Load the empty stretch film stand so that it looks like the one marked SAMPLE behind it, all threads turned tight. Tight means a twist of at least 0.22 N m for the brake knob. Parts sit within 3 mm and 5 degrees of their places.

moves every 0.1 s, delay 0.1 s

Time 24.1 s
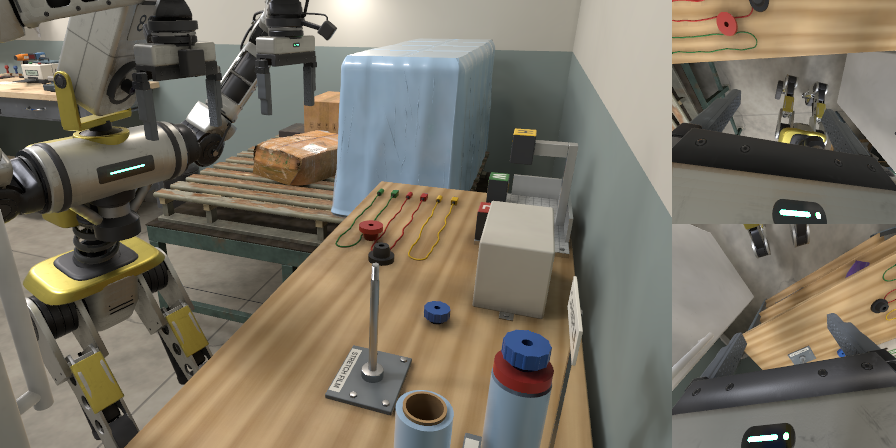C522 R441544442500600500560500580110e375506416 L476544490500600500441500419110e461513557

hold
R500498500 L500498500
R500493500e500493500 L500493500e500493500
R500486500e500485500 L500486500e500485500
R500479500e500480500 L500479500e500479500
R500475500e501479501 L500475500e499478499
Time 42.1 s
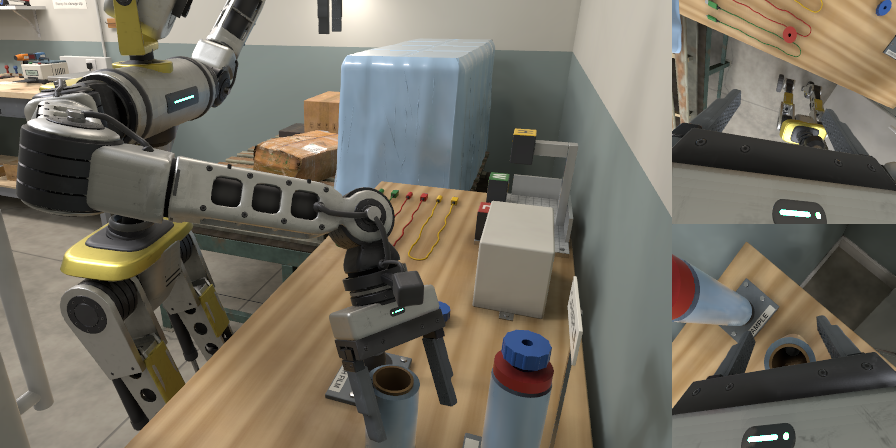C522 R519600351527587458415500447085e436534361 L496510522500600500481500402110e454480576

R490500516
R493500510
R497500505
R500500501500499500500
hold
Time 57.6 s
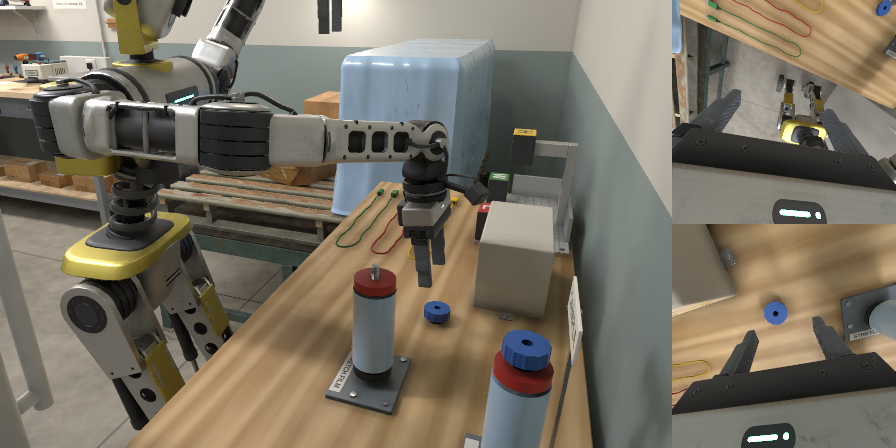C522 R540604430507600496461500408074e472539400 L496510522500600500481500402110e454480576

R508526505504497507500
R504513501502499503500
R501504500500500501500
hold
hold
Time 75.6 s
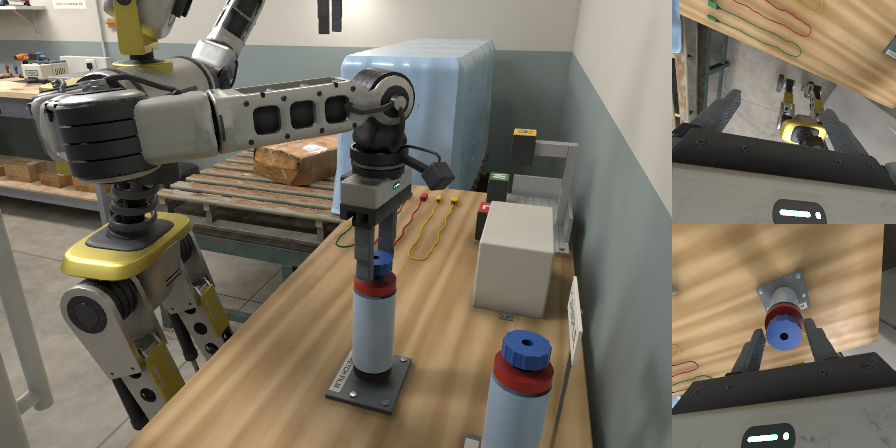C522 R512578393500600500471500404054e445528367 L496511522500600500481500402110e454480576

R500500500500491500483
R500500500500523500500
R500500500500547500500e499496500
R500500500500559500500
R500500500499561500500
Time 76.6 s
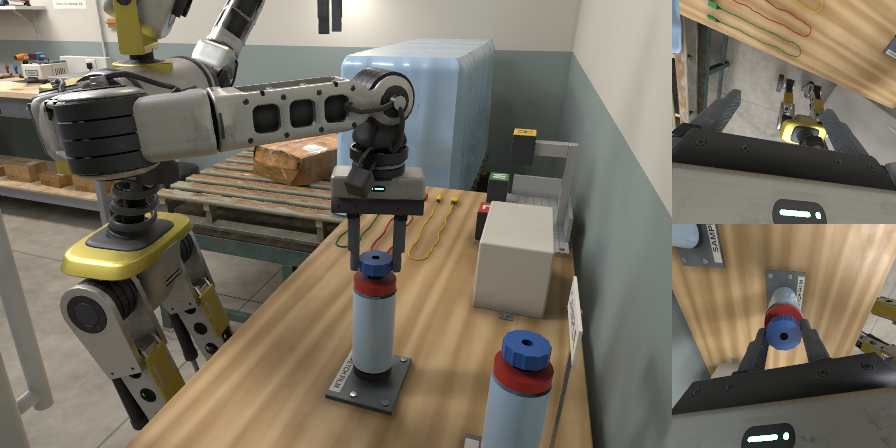C522 R513578393500600500405500530043e445527367 L496511522500600500481500402110e454480576

R500500500500560500500
R500500500500560500500
R500500500500561500500e501496501
R500500500500561500500
R500500500500561500500
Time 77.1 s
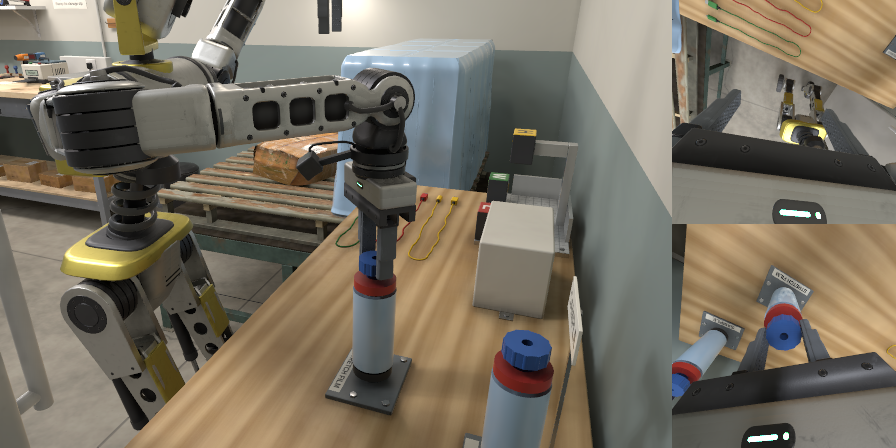C522 R513578393500600500485500599043e445525368 L496510522500600500481500402110e454480576

R500500500500561500500
R500500500500561500500e501496501
R500500500500561500500
R500500500500561500500
R500500500500561500500e501497501
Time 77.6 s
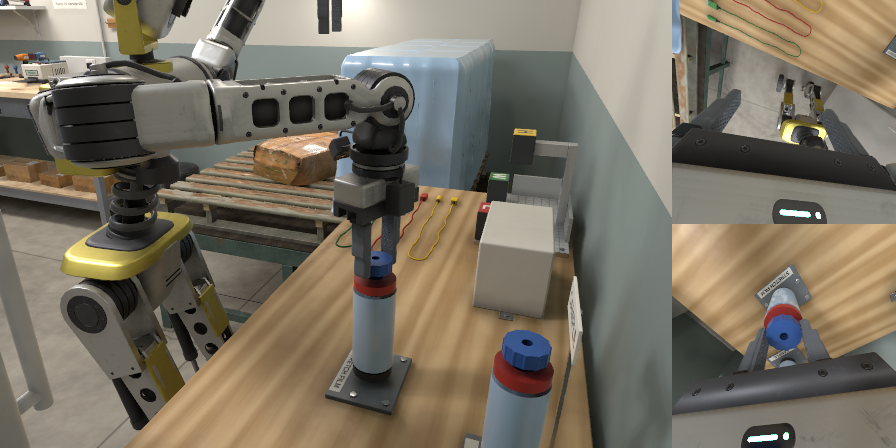C522 R513578393500600500583500556043e445524368 L496511522500600500481500402110e454480576

R500500500500561500500
R500500500500560500500
R500500500500560500500e500496501
R500500500500561500500
R500500500500557500500
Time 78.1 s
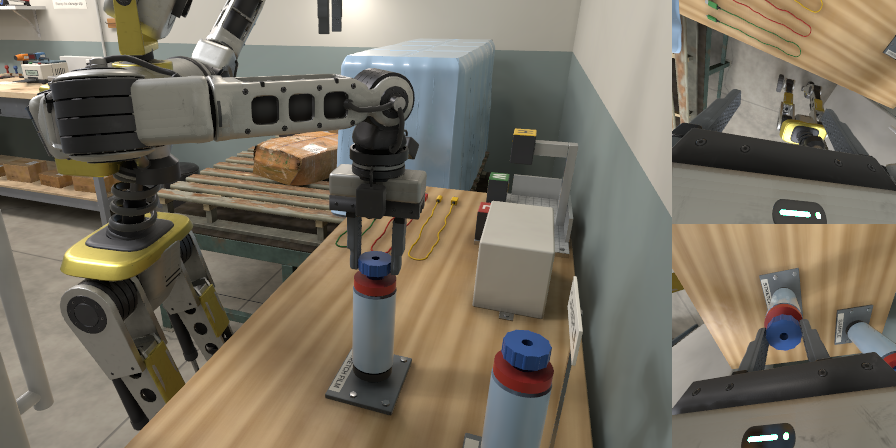C522 R513578393500600500587500450043e445523368 L496511522500600500481500402110e454480576

R500500500500536500500
R500500500500514500500
hold
hold
R500500500500475500511e499498500
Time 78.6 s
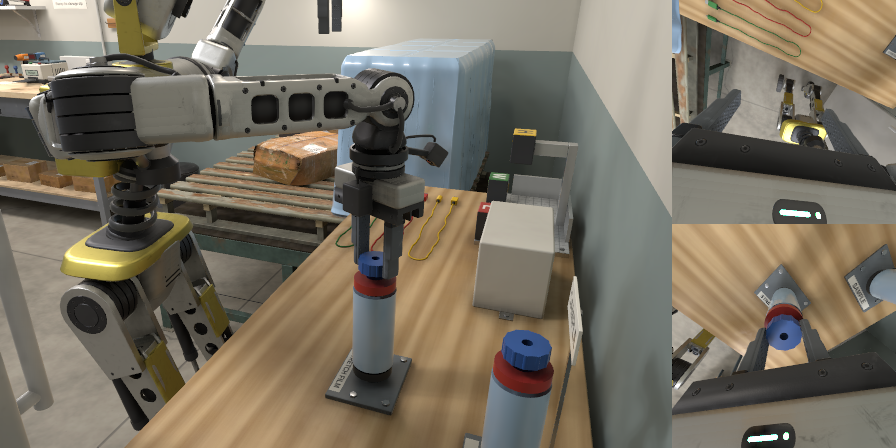C522 R512578393500600500566500425043e445523368 L496510522500600500481500402110e454480576

R500500500500450500500
R500500501500440500500
R500500500500439500500e499502499
R500500500500439500500
R500500500500439500500
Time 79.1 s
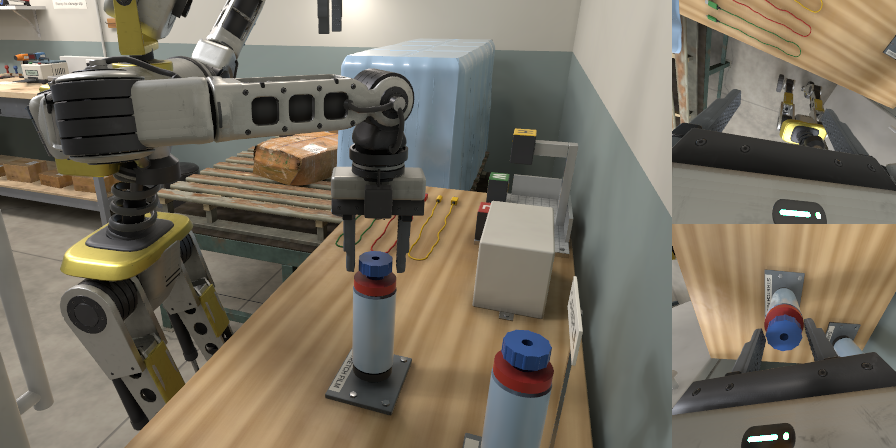C522 R513578393500600500598500518054e445523368 L496510522500600500481500402110e454480576

R500500500500439501500
R500500500500439500500e500501500
R500500500500439500500
R500500500500440500500
R500500500500440500500e501501500
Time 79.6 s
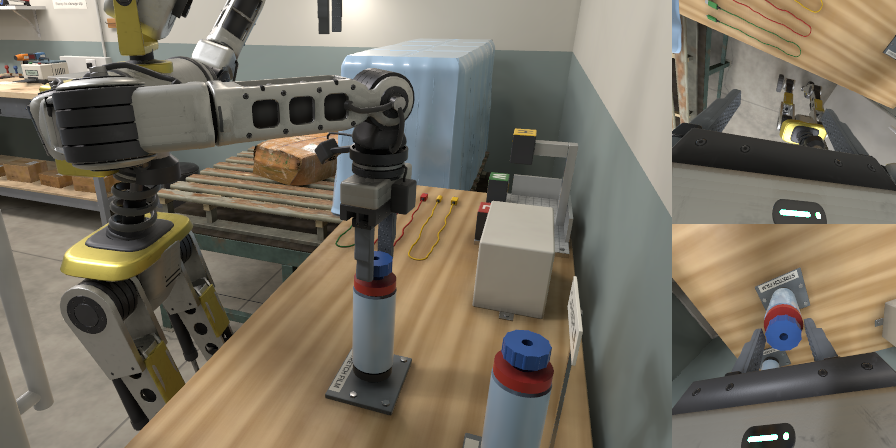C522 R513578393500600500527500596054e445525368 L496511522500600500481500402110e454480576

R500500500500439500500
R500500500500439500500
R500501500500439500500
R500500499500439500500e500500500
R500500500500439500500
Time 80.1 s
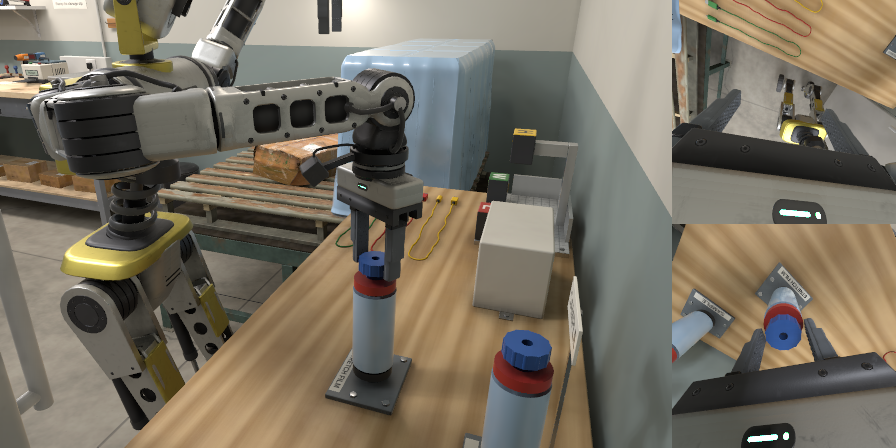C522 R512578393500600500425500566054e445527368 L496511522500600500481500402110e454480576

R500499500500440500500
R500500500500440500500e500501500
R500500500500439500500
R500500500500439500500
R500500500500439500500e500500500
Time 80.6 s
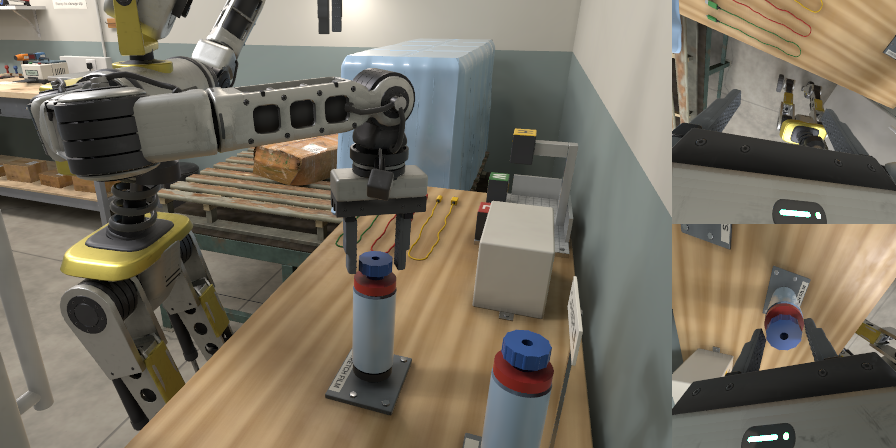C522 R512578393500600500408500461054e445528368 L496511522500600500481500402110e454480576

R500500500500439500500
R500499500500439499500
R500501500500444500500
R500500500500465500500
R500500500500491500483
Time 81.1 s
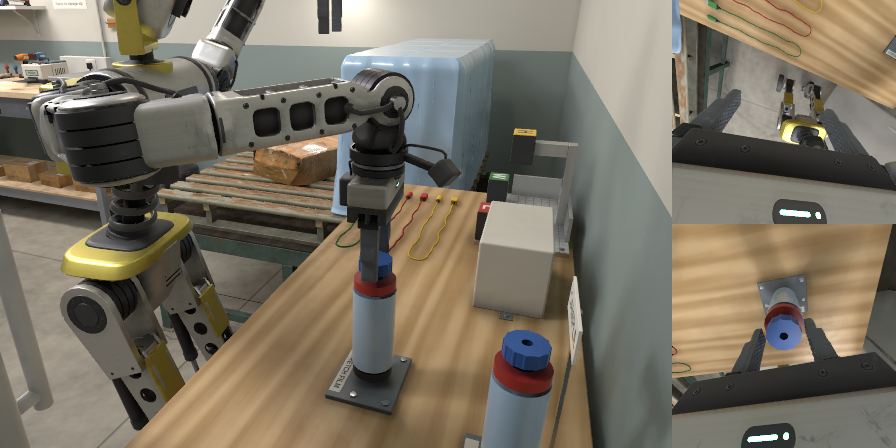C522 R512578393500600500480500402054e445529367 L496511522500600500481500402110e454480576

R500500500500522500500e499496500
R500500500500547500500
R500500500500559500500
R500500500500561500500e499497500
R500500500500561500500
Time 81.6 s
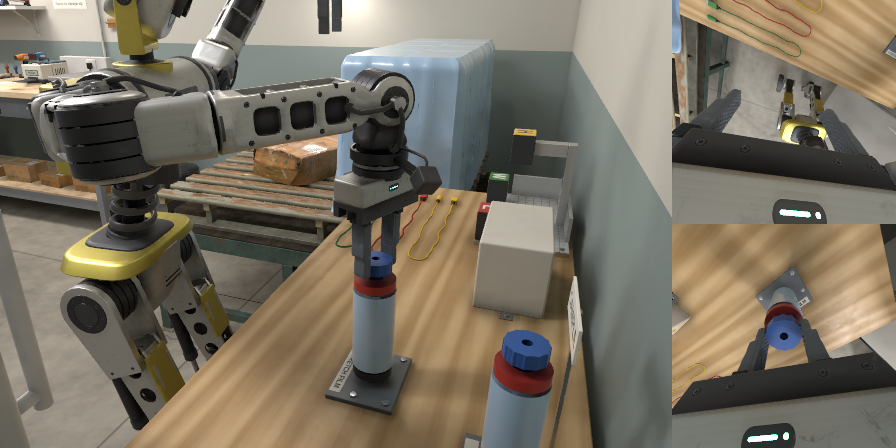C522 R512578393500600500417500444043e445527367 L496511522500600500481500402110e454480576

R500500500500561500500
R500500500500561500500
R500500500500561500500e499497500
R500500500500561500500
R500500500500560500500
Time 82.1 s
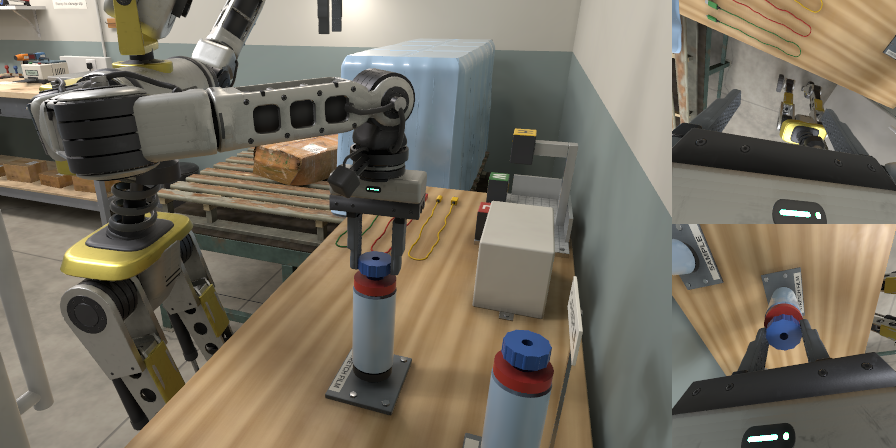C522 R513578393500600500414500551043e445527368 L496511522500600500481500402110e454480576

R500500500500560500500e499497500
R500500500500561500500
R500500500500561500500
R500500500500561500500e501496501
R500500500500561500500
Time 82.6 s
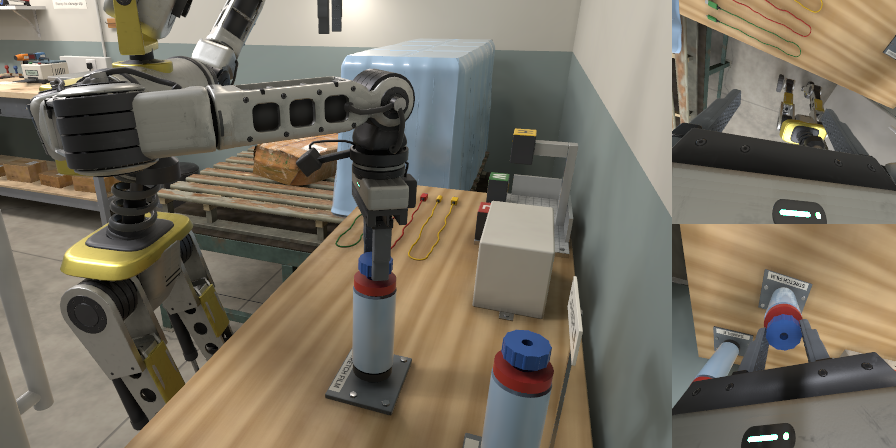C522 R513578393500600500508500600043e445525368 L496510522500600500481500402110e454480576

R500500500500561500500
R500500500500561500500e501497501
R500500500500561500500
R500500500500561500500
R500500500500561500500e500495501
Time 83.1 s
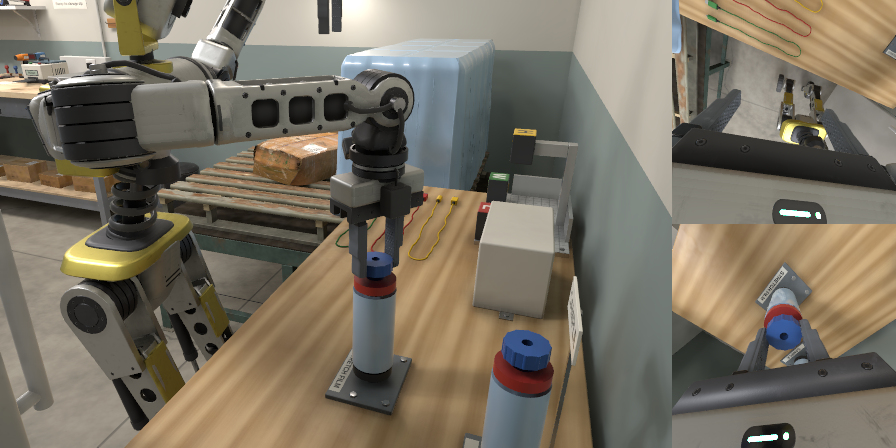C522 R513578393500600500593500536043e445524368 L496511522500600500481500402110e454480576

R500500500500561500500
R500500500500561500500
R500500500500560500500
R500500500500556500500e500496501
R500500500500536500500
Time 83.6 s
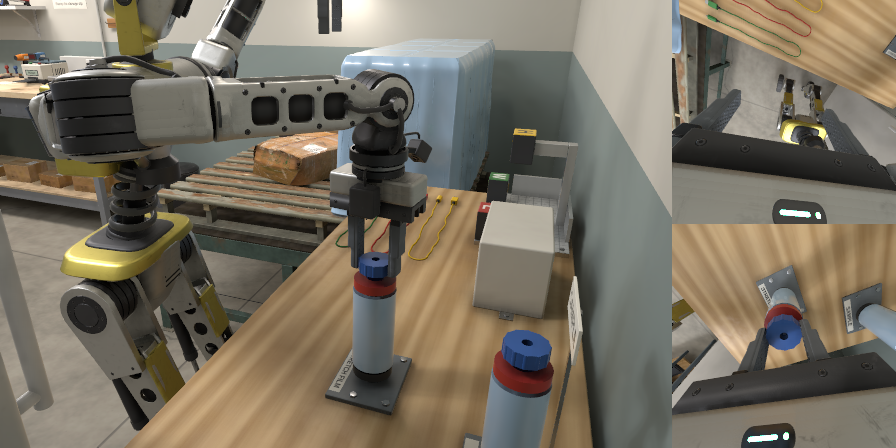C522 R512578393500600500575500434043e445523368 L496511522500600500481500402110e454480576

R500500500500514500500
hold
hold
R500500500500477500512
R500500500500453500500
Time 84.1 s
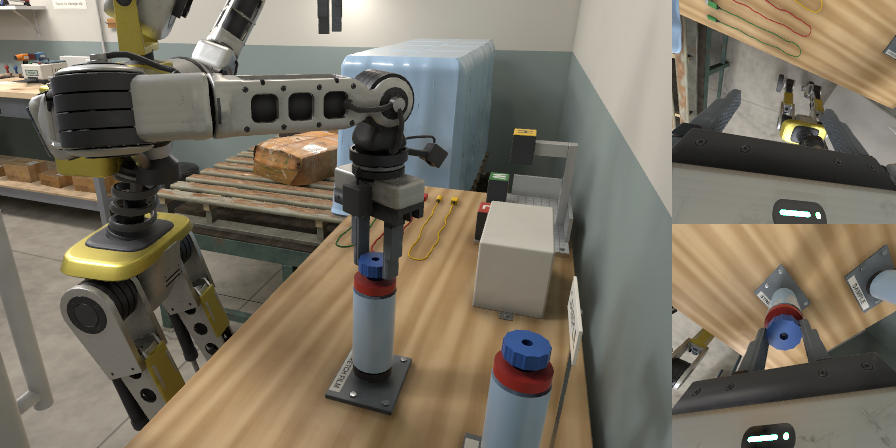C522 R513578393500600500581500442055e445523368 L496510522500600500481500402110e454480576

R500500500500444500500e501501500
R500501500500443500500
R500500501500443500500
R499500500500443501500
R500500500500443501500e500502500
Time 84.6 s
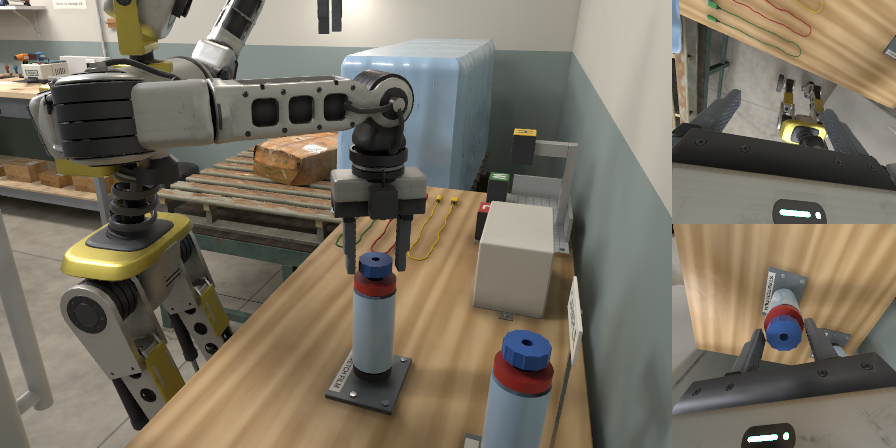C522 R512578393500600500591500542055e445524368 L496511522500600500481500402110e454480576

R500500500500443500500
R500500500500443500500
R500500500500444500500e500501500
R500500500500444500500
R500500500500443500500
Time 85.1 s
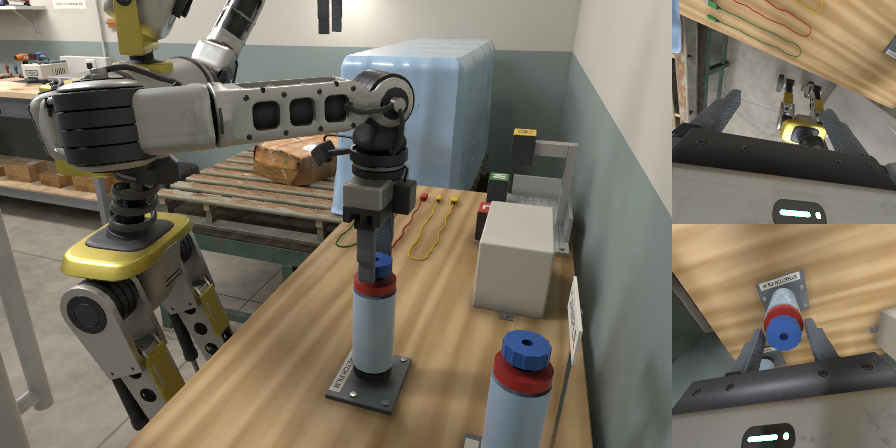C522 R512578393500600500520500598055e445525368 L496511522500600500481500402110e454480576

R500500500500443500500e501501500
R500500499500443500500
R500500500500443500500
R500501500500443500500
R500500500500443500500e500501500
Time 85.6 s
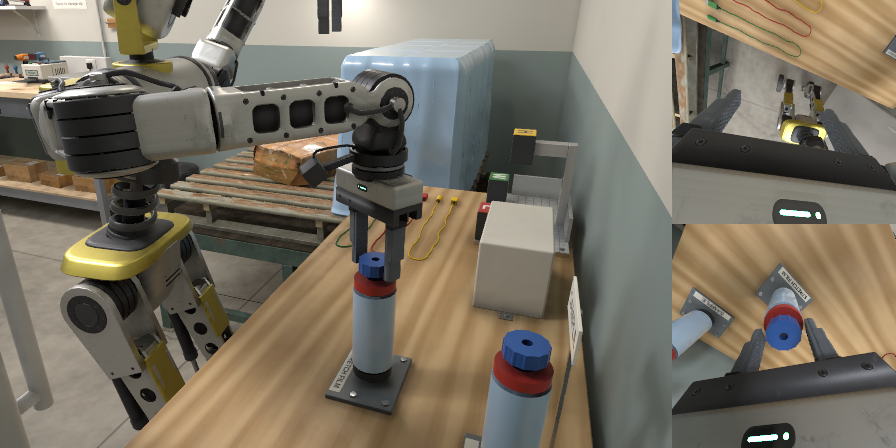C522 R512578393500600500425500566055e445527367 L496511522500600500481500402110e454480576

R500500500500444500500
R500500500500444500500
R500500500500443500500e500500500
R500500500500443500500
R500499500500447500500
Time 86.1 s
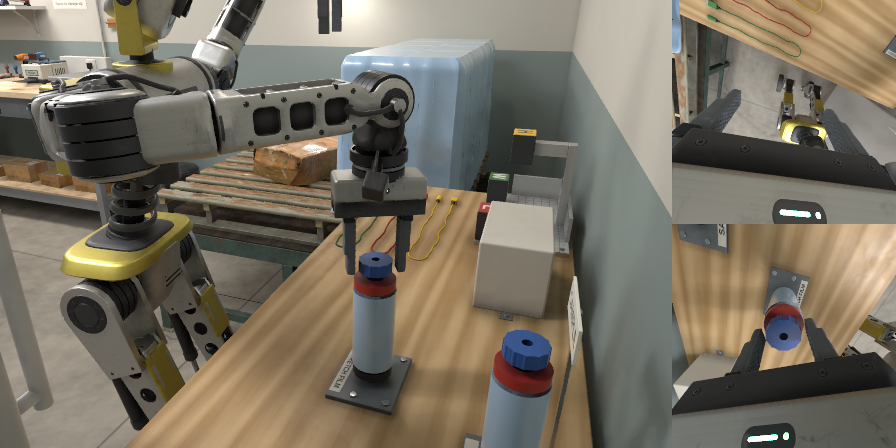C522 R512578393500600500409500458055e445527367 L496510522500600500481500402110e454480576

R500500500500466500500
R501500500500491500472
R500501500499522500500e499498500
R500500500499546500500
R500500500500556500500e499496500
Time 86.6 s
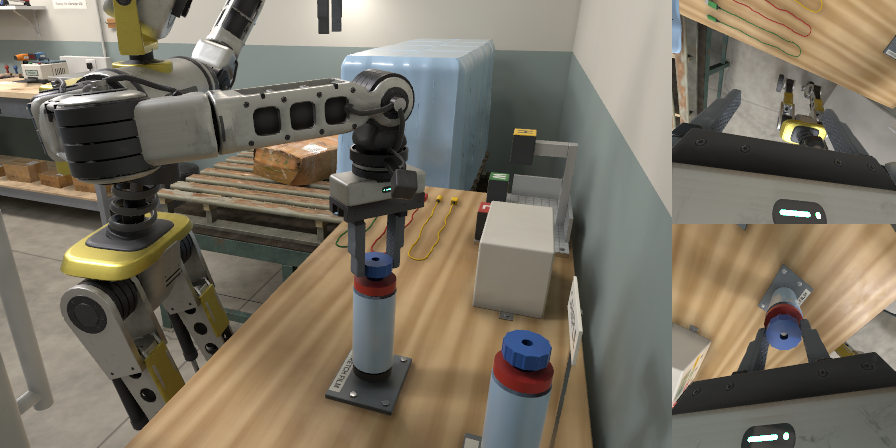C522 R512578393500600500404500471043e445528368 L496511522500600500481500402110e454480576

R500500500500557500500
R500500500500558500500
R500500500500558500500e499498500
R500500500500558500500
R500500500500558500500
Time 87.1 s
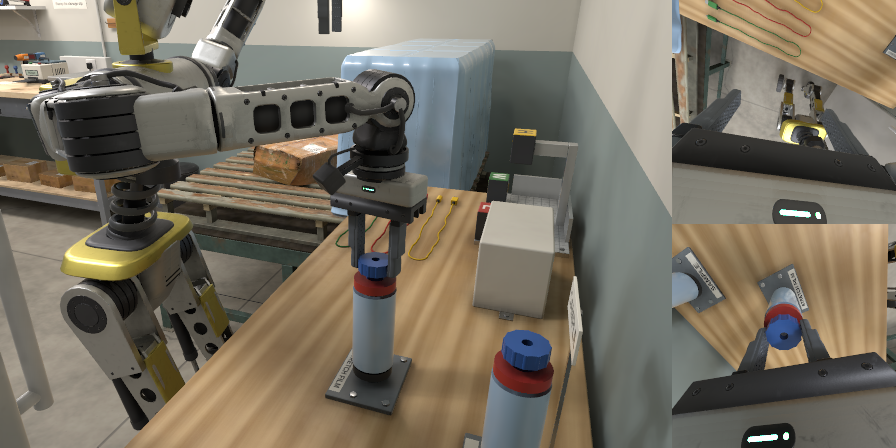C522 R513578393500600500428500570043e445527368 L496511522500600500481500402110e454480576

R500500500500557500500e499497500
R500500500500557500500
R500500500500558500500
R500500500500558500500e499498500
R500500500500558500500
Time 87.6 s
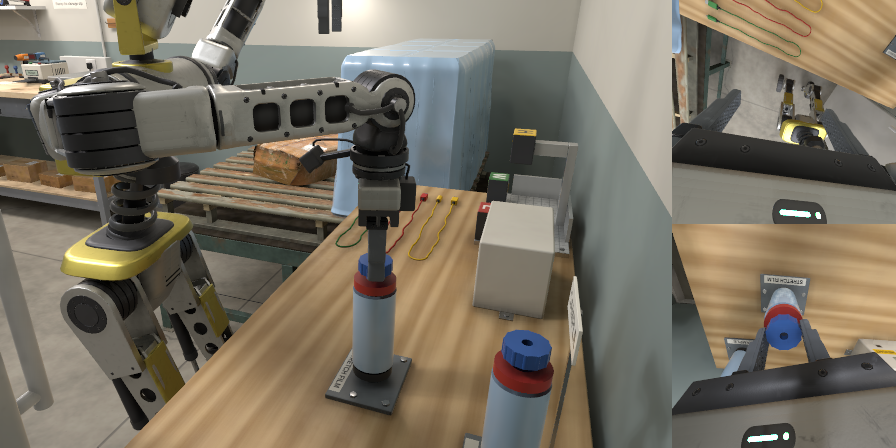C522 R513578393500600500526500597043e445526368 L496511522500600500481500402110e454480576

R500500500500556500500
R500500500500545500500e501496501
R500500501500533500500
R500500501500527500500
R500500501500526500500
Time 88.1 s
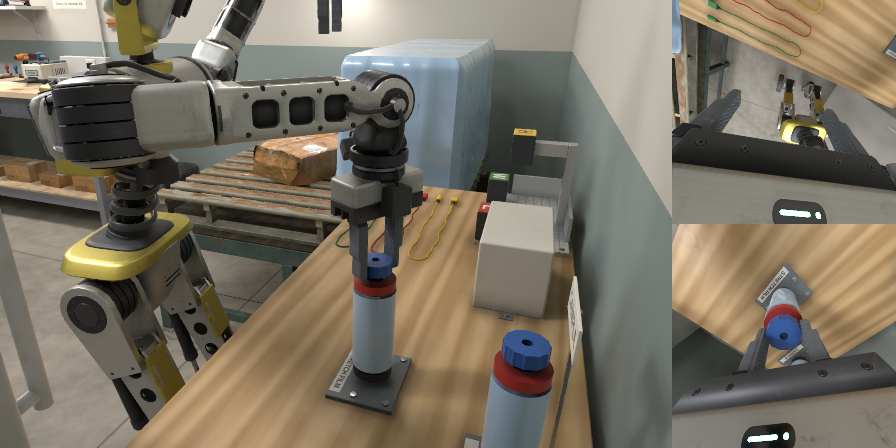C522 R513578393500600500586500551043e445524368 L496510522500600500481500402110e454480576

R500500501500526500500
R500500500500526500500
R500500500500526500500
R500500501500526500500e500495501
R500500501500527500500
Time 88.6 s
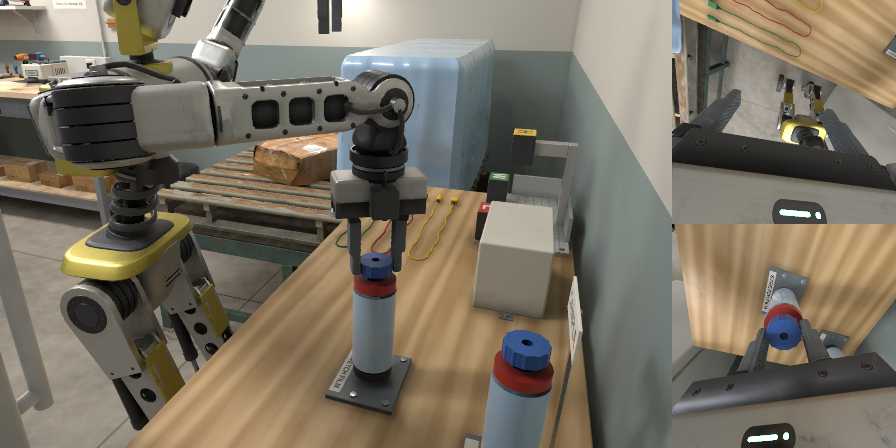C522 R513578393500600500600500501043e445524368 L496510522500600500481500402110e454480576

R500500501500527500500
R500500501500527500500
R500500499500493500500
hold
hold
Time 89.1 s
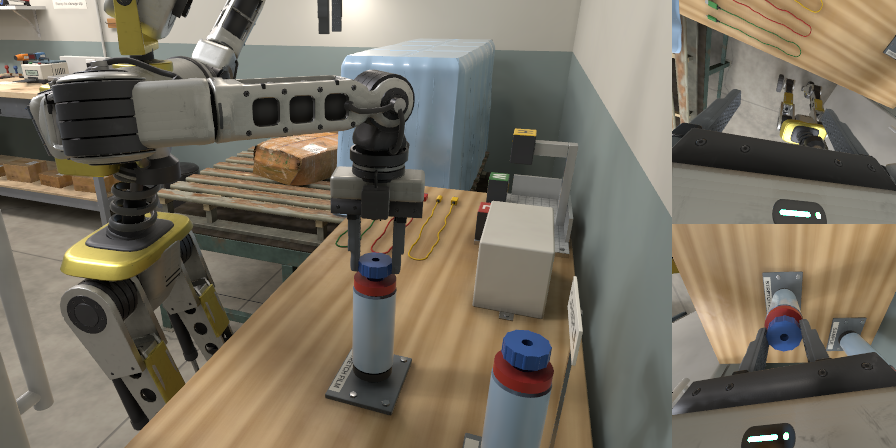C522 R513578394500600500600500492042e445524368 L496511523500600500481500402110e454480576

hold
hold
R500500499500502500500
R500500499500506500500
hold
hold
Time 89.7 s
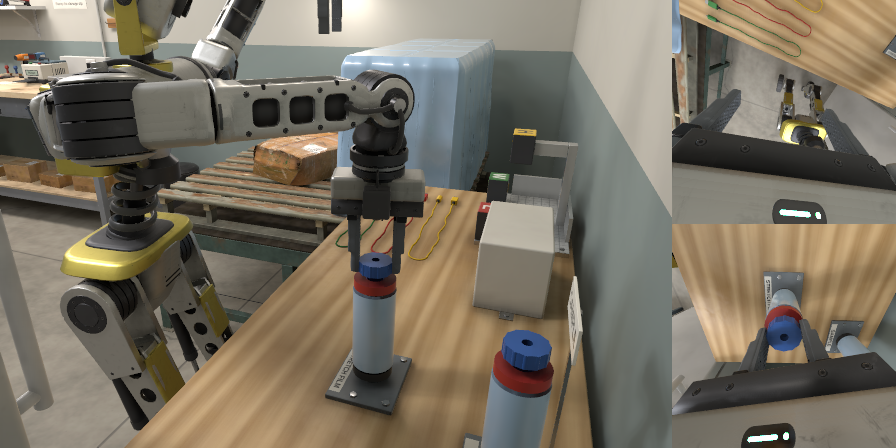C522 R513578394500600500599500488042e445524368 L496511522500600500481500402110e454480576

hold
R500500499500504500500
R500500499500507500500
hold
hold
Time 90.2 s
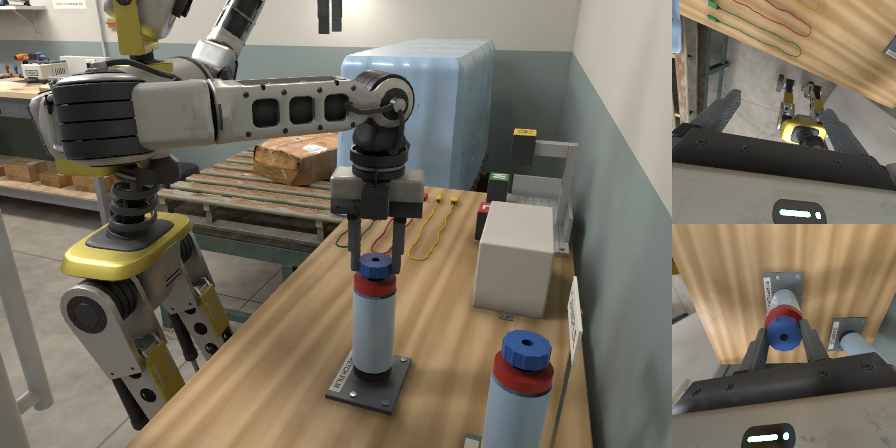C522 R513578394500600501599500483042e445524368 L496511522500600500481500402110e454480576

hold
R500500499499505500500
R500500499499507500500
R500500499500506500500
hold
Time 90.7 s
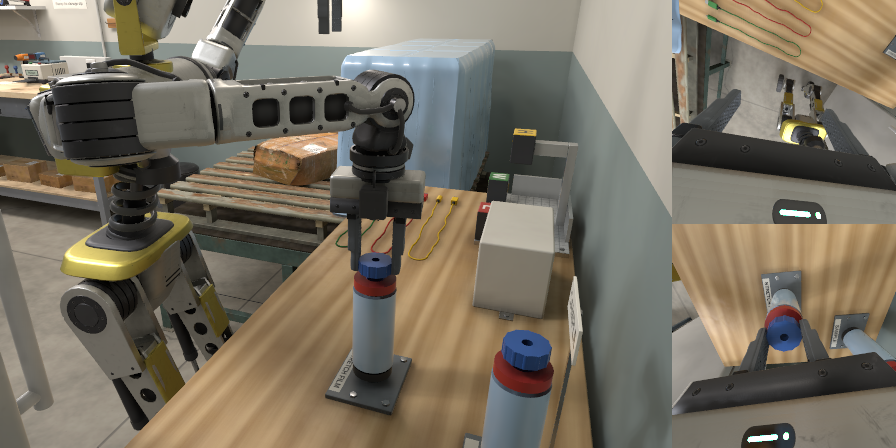C522 R513578394500600500598500478042e445524368 L496511522500600500481500402110e454480576

hold
R500500499500502500528
hold
hold
hold
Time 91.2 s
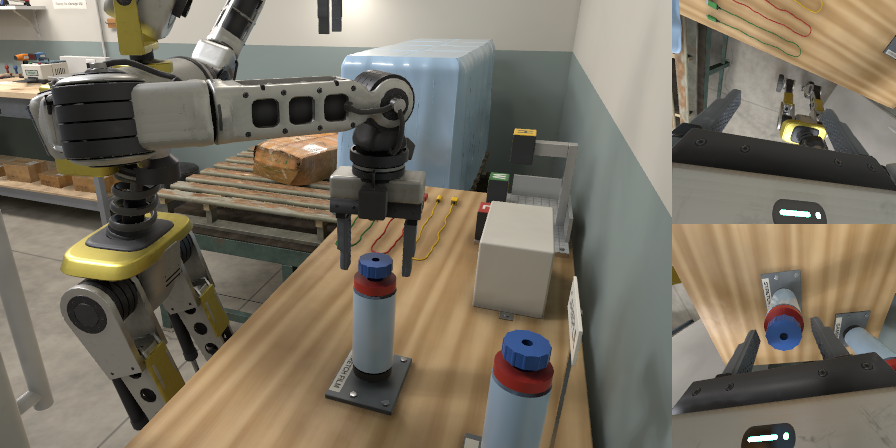C522 R513579393500600500597500476070e445524368 L496510522500600500481500402110e454480576

R500494500e500494501
R500484500
R495474502
R488467505
R476467509
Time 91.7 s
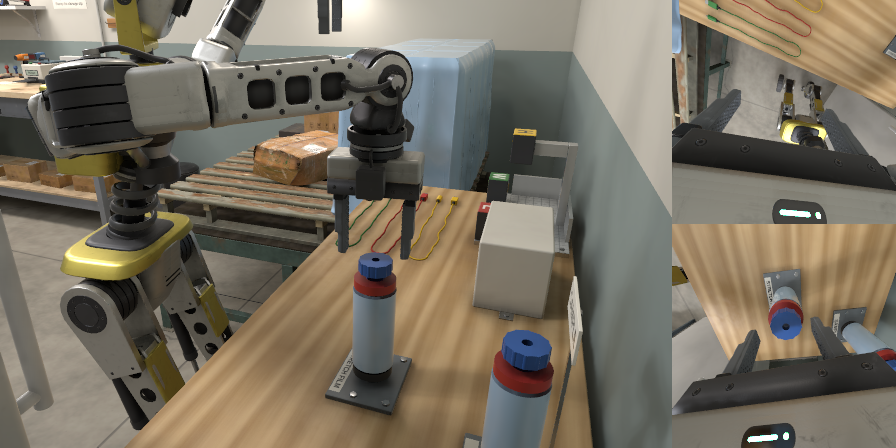C522 R510569394500600500597500476070e443520368 L496511522500600500481500402110e454480576

R462474514
R460484514e474494489
R469490510
R482495506
R493498503
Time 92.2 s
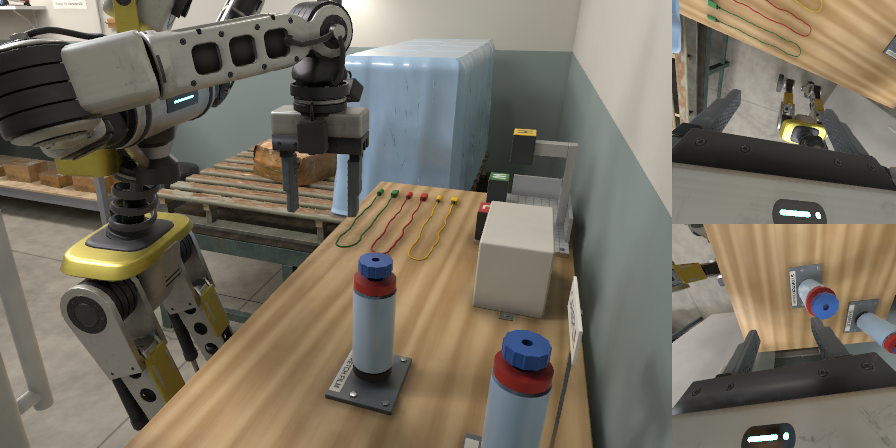C522 R494560399501600500597499476070e432517363 L496511522500600500481500402110e454480576

hold
R500500500
hold
hold
hold
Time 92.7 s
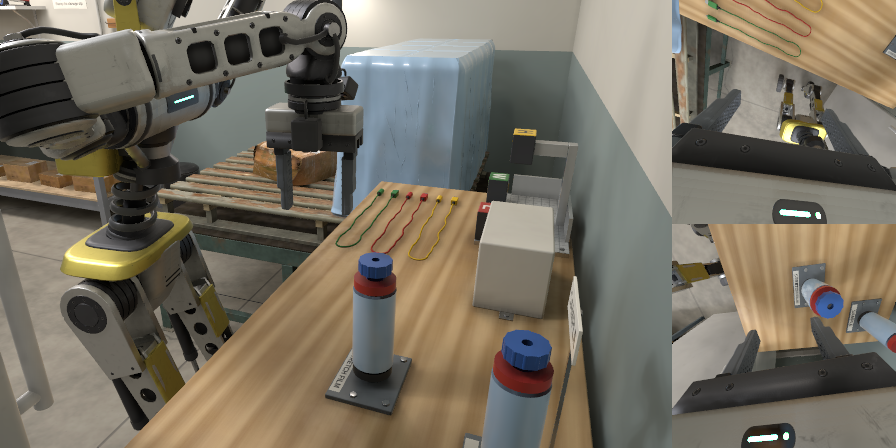C522 R493560399500600500597500476070e432517363 L496510522500600500481500402110e454480576

hold
hold
hold
hold
hold
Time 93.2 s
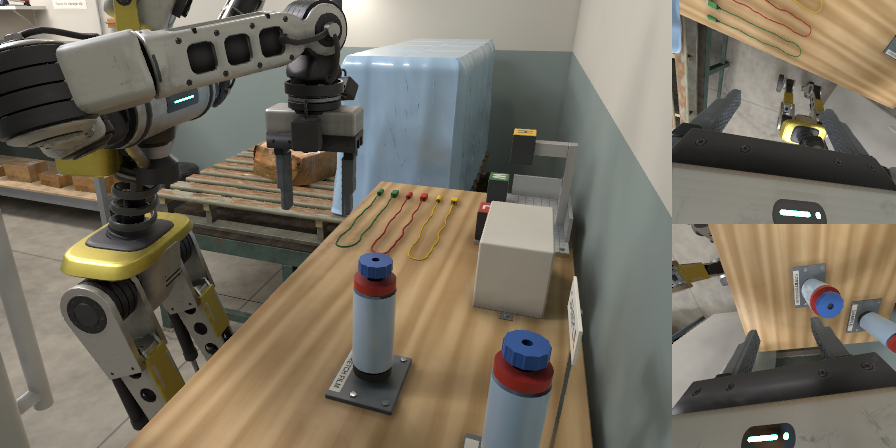C522 R493560399500600500597500476070e432517363 L496511522500600500481500402110e454480576

done
